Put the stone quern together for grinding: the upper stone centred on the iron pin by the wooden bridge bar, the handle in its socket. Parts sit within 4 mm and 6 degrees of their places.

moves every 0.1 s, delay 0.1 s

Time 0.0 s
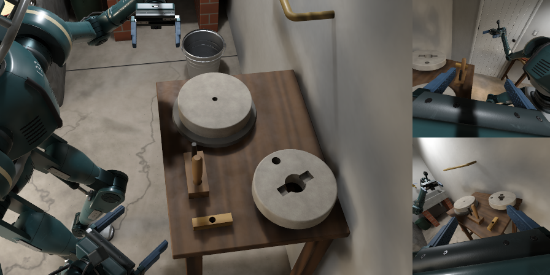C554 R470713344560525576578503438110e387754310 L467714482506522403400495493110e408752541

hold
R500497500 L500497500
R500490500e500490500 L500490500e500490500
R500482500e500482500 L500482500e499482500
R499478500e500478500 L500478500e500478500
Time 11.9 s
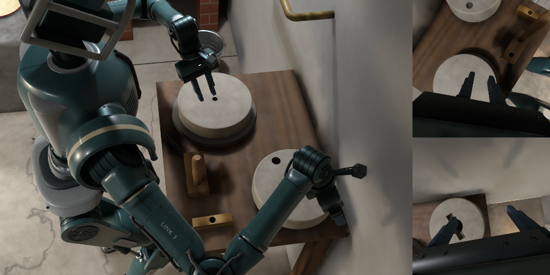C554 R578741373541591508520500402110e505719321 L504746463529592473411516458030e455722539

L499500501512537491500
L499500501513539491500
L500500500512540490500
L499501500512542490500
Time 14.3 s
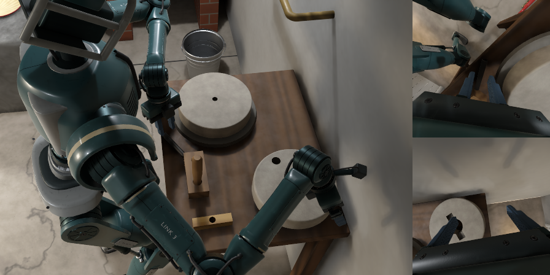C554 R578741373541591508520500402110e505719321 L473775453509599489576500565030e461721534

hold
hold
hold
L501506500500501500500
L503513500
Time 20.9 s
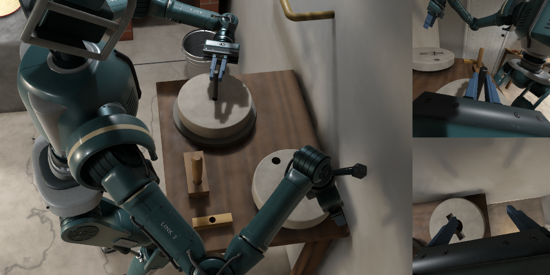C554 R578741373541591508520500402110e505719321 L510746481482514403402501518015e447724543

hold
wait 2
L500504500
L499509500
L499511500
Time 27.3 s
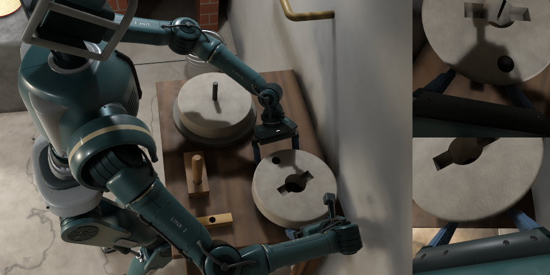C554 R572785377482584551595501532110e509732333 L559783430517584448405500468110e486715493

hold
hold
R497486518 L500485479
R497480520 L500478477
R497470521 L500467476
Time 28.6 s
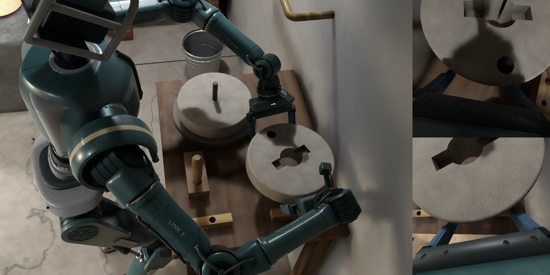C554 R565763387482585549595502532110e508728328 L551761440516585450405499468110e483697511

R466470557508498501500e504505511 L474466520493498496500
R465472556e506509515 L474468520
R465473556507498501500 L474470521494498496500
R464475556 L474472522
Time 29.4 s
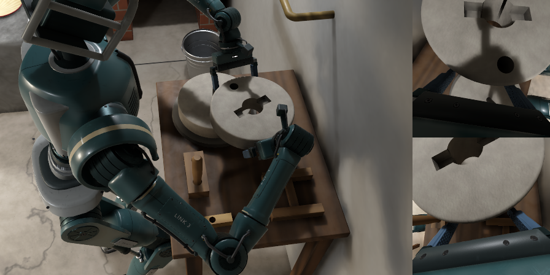C554 R541753422480586548594503534110e512732338 L525750474517585450406499465110e456688544

R463484556 L474484524495497496500e459499520
R463485556507497501500 L474485524e458500517
R463486554 L475486523495498496500e458502514
R465488551508498501500 L478490520495498496500
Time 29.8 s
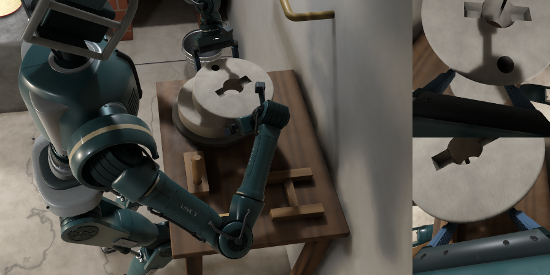C554 R529752440479586547593503536110e515736351 L512750492519585450407499463110e436689554

R469492546508498502500 L482494514495498496500
R475500538 L488502506
R480507530508498502500 L495509497
R485512522 L500513489
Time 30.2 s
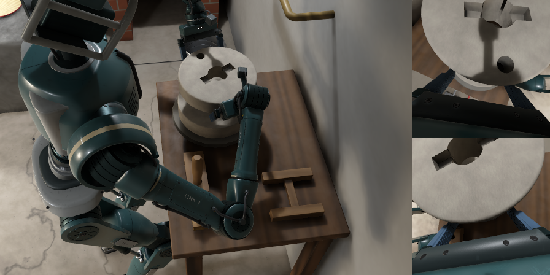C554 R519755454479586547593503537110e516739361 L502754505519584450408499462110e422692557

R488512518e489515506 L504514484495499496500
R489506516 L506507482
R490498516 L506499481
R490490516508499501500 L507491481
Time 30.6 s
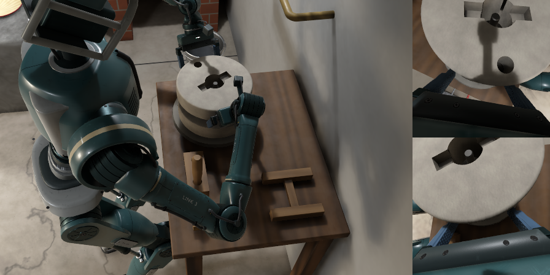C554 R518766456478586547592503538110e512744361 L500765507519585450408498461110e422696557

hold
hold
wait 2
R493486517 L508488483
R496489517 L509491484
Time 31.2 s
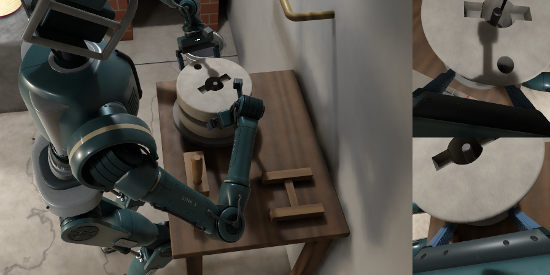C554 R518768456478586547592503538110e512744361 L500767507519585450408498461110e422696557

R496492516 L507493484
R494493514 L505493485
R494494512 L503492486
R494495510 L503492487
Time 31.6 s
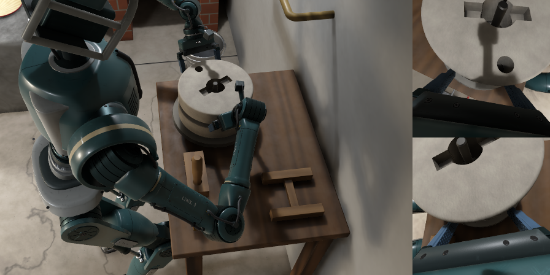C554 R519771456477585547592503539110e511745361 L501769507520584450408499460110e423697557

R495497509 L502492490
R496498507 L501494492
R498500505 L501496495
R498501503 L501497497
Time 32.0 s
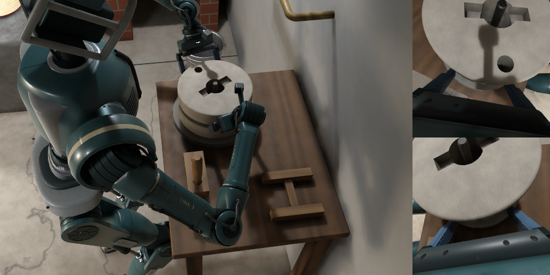C554 R519771456478583551592500539110e510746359 L501770507522583449408500460110e422698557

R500502501 L500498500
R501502499 L500498503
R502500497 L499496505
R504497494 L498495508
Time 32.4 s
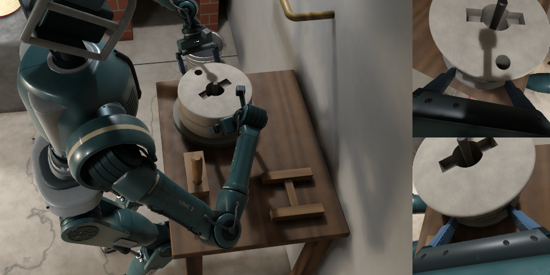C554 R520772455477582552592501540110e510746358 L500770509523582448408500460109e421699557

R505495491 L497494510
R504493492 L497493508
R502495495 L498495505
hold
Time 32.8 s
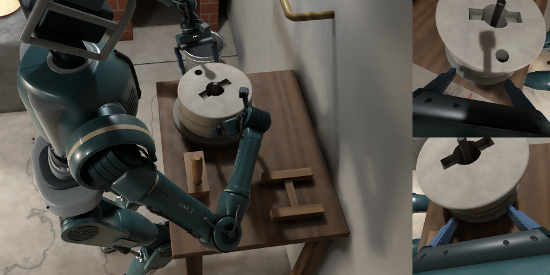C554 R521770452476582552592501539110e510745356 L499768512523582447408500461109e418698557

R500499500
hold
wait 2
R500494500 L500493500
R501487499500500500460 L500486500500498500500e496492501
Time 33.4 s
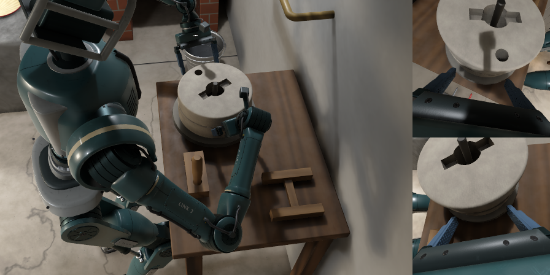C554 R522770452476582552592502539110e510745355 L499767513523582447408500461109e418698558

R504479495499503500460 L501479502500493501500
R509474490499507500460 L503476503501488501500
R515478483499511500460 L504478504501484502500
R520485477499515501460 L504483505501483502500
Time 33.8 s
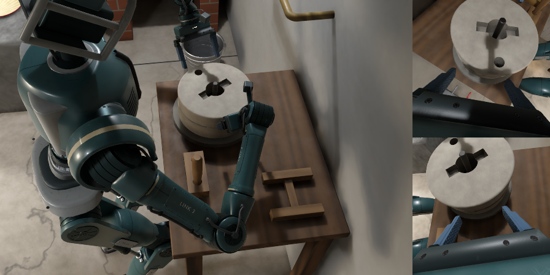C554 R525760449480583553595502532087e512742354 L500758514529582451414499449109e414695558

R523489474499517501468 L504488505501483502500
R523491474498517501500 L504490505501482502500
R523492474498517501500e495494482 L504490505501482502500
R523492474498517501500 L503491505501482502500
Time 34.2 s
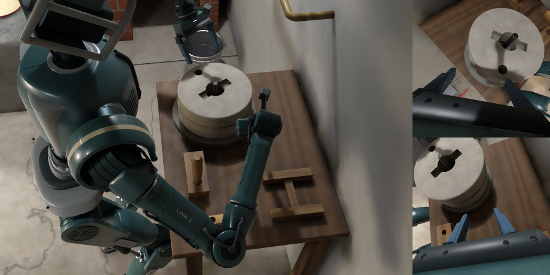C554 R535756437493584554600504507051e511738345 L502753516538584461431498428109e410693558

R523492473498517500500 L503492505502482503500
R524492473498517500500 L503492505502482503500
R524492473498517501500 L504491505501482502500
R523492473498517501500 L503491506501482502500
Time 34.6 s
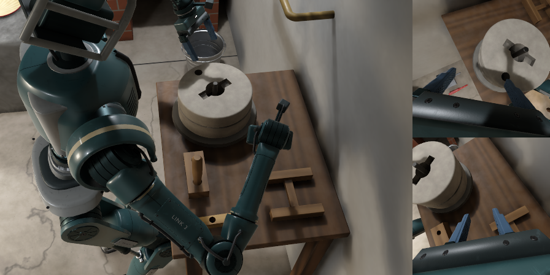C554 R544752427505585552599504484050e509734337 L503749518543586473451497413109e409691558

R523492473498517500500 L502492506501482502500
R523492473498517500500 L503492505501483502500e504493500
R523492472499517501500 L503492506501483502500e507491499
R523492472499517501500 L502491506501482502500
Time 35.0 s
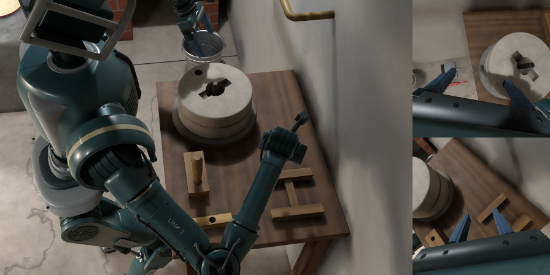C554 R554749415518587546591504458050e508730330 L504746520546588486476497403109e410689558

R522492472498517500500 L501492505501482503500
R523491472498517500500 L502492506501482503500
R523492472498517501500 L502492506501482502500
R523492472498517501500 L502492505501484502500
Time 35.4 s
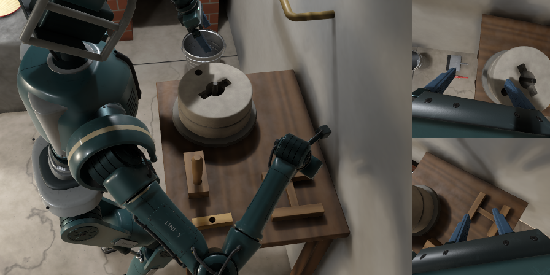C554 R565745401529588537575504434050e507726326 L505742523544590501506498400109e414686557

R522491472498517500500 L501494504501487501500
R522492472498517500500 L501496503501491501500
R521492472498517500500 L500498501
R520492474498516500500 L500499500500499500500
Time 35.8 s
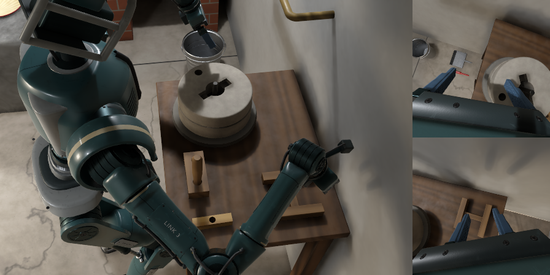C554 R575741388537589526555502416050e507723325 L505739525541590510524500403109e418684557

R515494480499512500500
R510496487499508500500 L500500500500500500500
R505498493499504500500
hold
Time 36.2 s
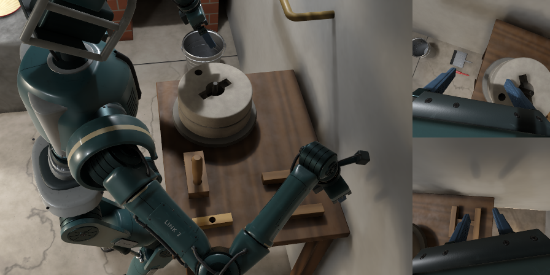C554 R581739380540590518540500408050e508721325 L505739525541590510524500403109e418684557

hold
R500500500500500500500
hold
B497503498
B493508495
R499499501 B488513491
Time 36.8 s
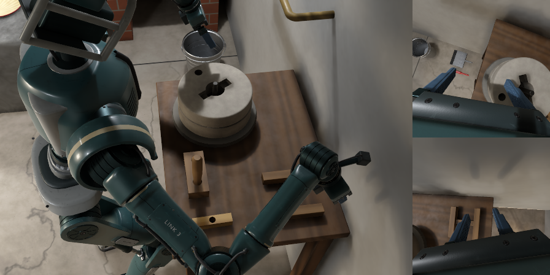C554 R581739380540590517540500408050e508720325 L505739525541591510524500403109e418684557

B483518487
B479523484
B476528481
B473531479
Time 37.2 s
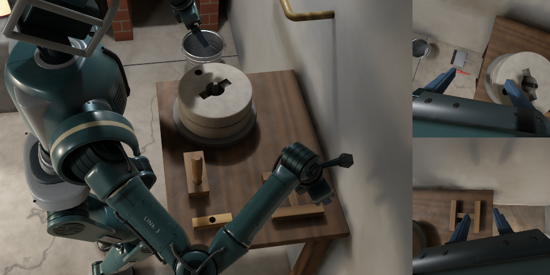C554 R570739378541590516536500407050e495720326 L499739526542591508520500402109e413684562

B470534477
B468535476
B468536475
B468536475
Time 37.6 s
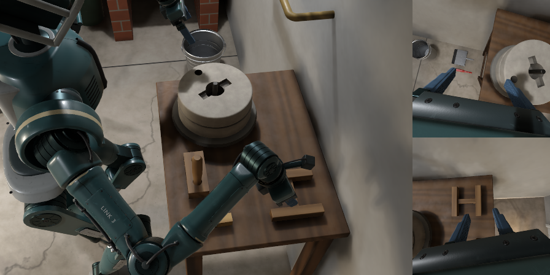C554 R552739378542590513531500405050e470720331 L490739529542591506514500401109e406684571

B469535475
B471533477
B473530479
B475528481
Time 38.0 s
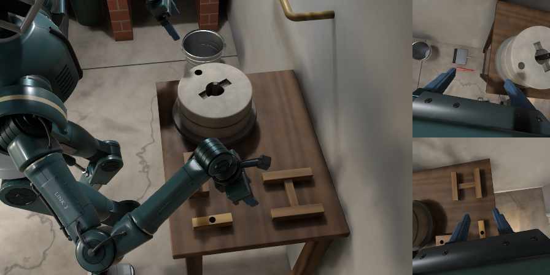C554 R526739378543590510522500403050e445720337 L478739534543590502506500400109e399684582

B479524483
B483519486
B487514490
B492508494
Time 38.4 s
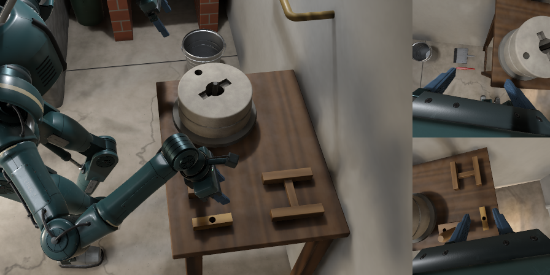C554 R511739379543590507517500401050e427720342 L471739537543590500500500400109e394684589

B497503498
hold
hold
hold
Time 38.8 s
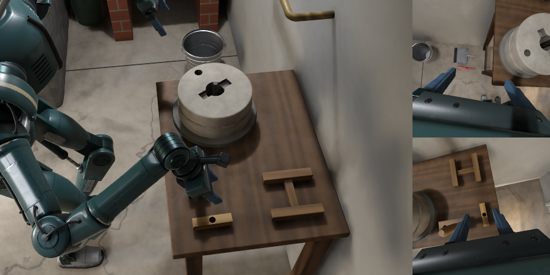C554 R508739379543590507516500401050e424720343 L470739538543590500499500400109e393684591

hold
R500506500
R500513501
R500525501
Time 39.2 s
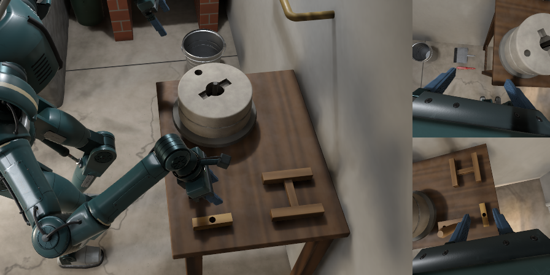C554 R508741379543590507516500401050e424721343 L470739538543590500499500400109e393684591

R500536502
R500544502
R500548502
R500545502
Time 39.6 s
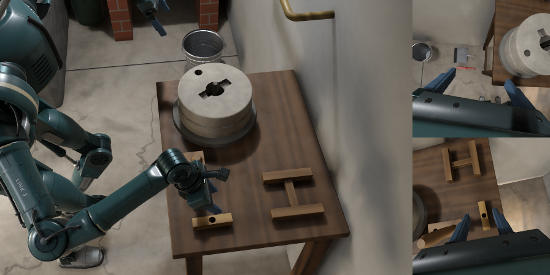C554 R508757380543590507516500401050e420725343 L470739538543590499499500400109e393684591

R499539502
R499528501
R500517500
R500507500
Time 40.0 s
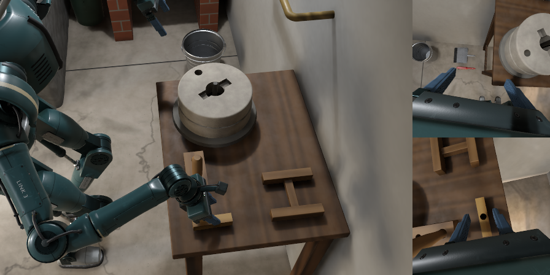C554 R508773381543590507516500401050e417730344 L470739538543590500499500400109e393684591

R500502500
hold
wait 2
R499506500
R499513500
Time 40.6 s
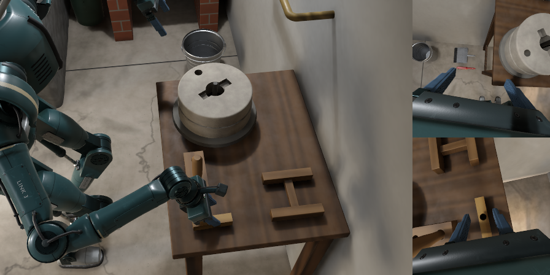C554 R508774381543590507516500401050e417731344 L470739538543590500499500400109e393684591

R499520499
R500524499500500499487
R500522500
R500516500
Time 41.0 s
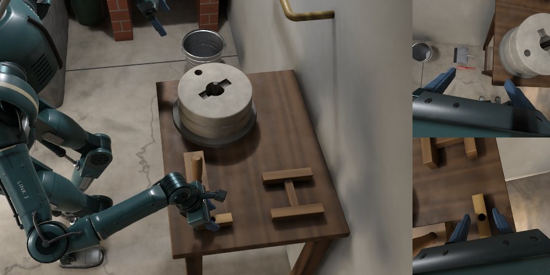C554 R507782380544590507516500401047e415733345 L470739538543590500499500400109e393684591

R499509500
hold
hold
hold
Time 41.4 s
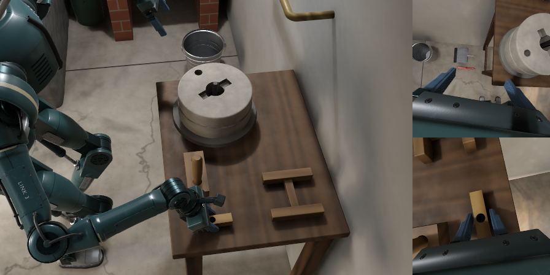C554 R507786380544590507516500401037e415735346 L470739538543590500499500400109e393684591

hold
R501499500500500500463
hold
hold
hold
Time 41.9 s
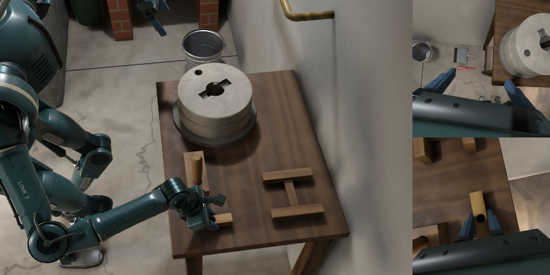C554 R507786380544590507516500401026e415735346 L470739538543590500499500400109e393684591

hold
hold
R500497500
R500491500
R500480501
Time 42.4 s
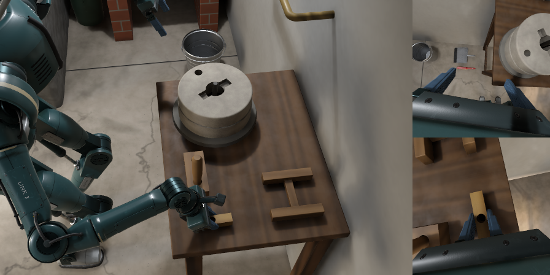C554 R507785380544590507516500401025e415734346 L470739538543590500499500400109e393684591

R500468504
R503460510500499500500
R506456518500497500500
R510460528500496501500
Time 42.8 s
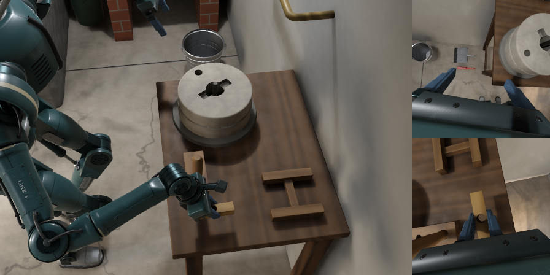C554 R508773382544589507516500401025e417731345 L470739538543590500499500400109e393684591

R513469537500495501500
R515478544500494500500
R517485547500493499500
R517489549500493499500
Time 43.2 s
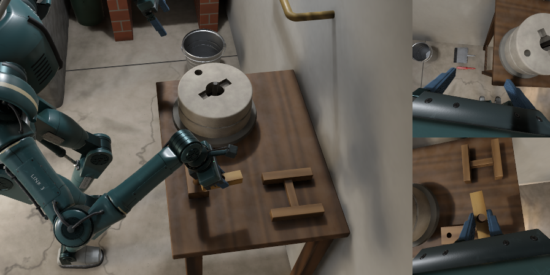C554 R514758401543590511525500403025e429730353 L470739538543590500499500400109e393684591

R515491550500493500500
R512490551500493500500
R509490551500493500500
R506491551500493499500
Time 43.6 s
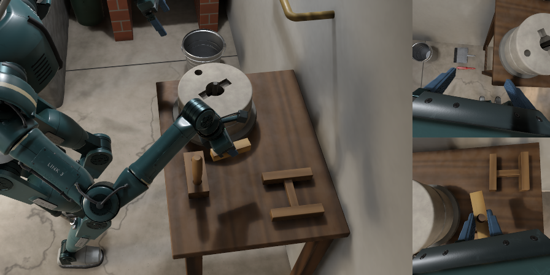C554 R520754423541590515536500407025e442730368 L470739538543590500499500400109e393684591

R502491552500493499500e516498534
R497490552500493500500e514498535
R493490552500493500500
R489490551501493500500
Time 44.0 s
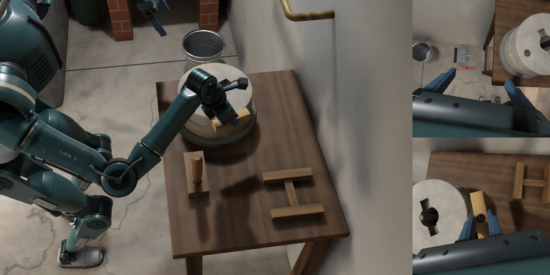C554 R521749446539590520546500411025e450728384 L470739538543590500499500400109e393684591

R486491550501493500500
R484491549500493500500
R484490548500493500500
R485493542500494500500
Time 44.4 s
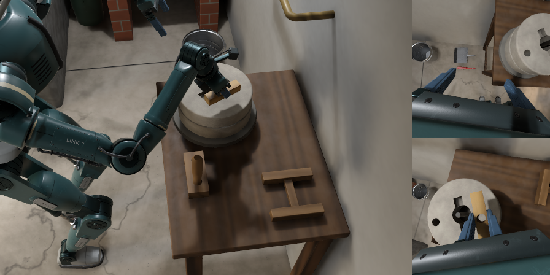C554 R515746466537590524554500416025e454726397 L470739538543590500499500400109e393684591

R488497534500495500500
R492503523500497500500
R496507512501498500500
R499508504
